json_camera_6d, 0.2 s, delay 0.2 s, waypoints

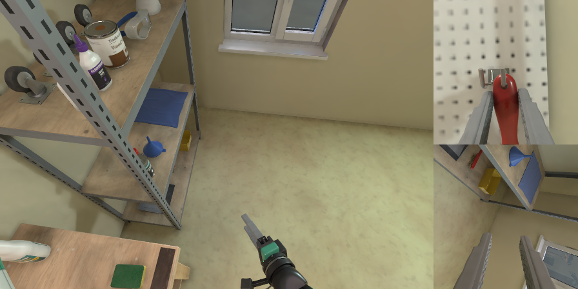R 89 233 611, -33 -33 88, -22 -88 -41, 34. L -670 81 313, -96 -23 -14, 13 -85 50, 30. Base. Camera 1709, 0 -55 -84
{"right": {"position": [0.089, 0.233, 0.611], "rotation": [-0.916, 0.335, -0.220, -0.224, -0.883, -0.411], "gripper": 0.034}, "left": {"position": [-0.670, 0.081, 0.313], "rotation": [0.238, -0.465, -0.853, 0.135, -0.854, 0.503], "gripper": 0.030}, "base": [0.000, 0.000, 0.000]}

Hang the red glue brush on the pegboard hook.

{"right": {"position": [0.089, 0.234, 0.611], "rotation": [-0.918, 0.328, -0.222, -0.220, -0.888, -0.403], "gripper": 0.034}, "left": {"position": [-0.672, 0.082, 0.314], "rotation": [0.232, -0.466, -0.854, 0.134, -0.854, 0.503], "gripper": 0.021}, "base": [0.000, 0.000, 0.000]}
